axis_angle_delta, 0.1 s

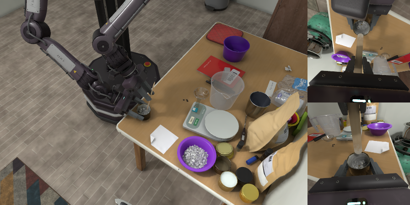R 506 91 27, 42 83 -37, 89 -46 0, 62. L 520 117 155, 32 53 -79, -87 50 -2, 23. Camera 1148 33 918, -61 10 -79, 16 99 0

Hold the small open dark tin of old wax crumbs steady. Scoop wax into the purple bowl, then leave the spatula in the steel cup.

right position: 0.0 0.0 0.0; rotation: -0.68 -0.53 -0.50 0.1; gripper: 5.6
left position: 0.0 0.1 -2.3; rotation: 0.96 -0.03 0.29 0.1; gripper: 0.0
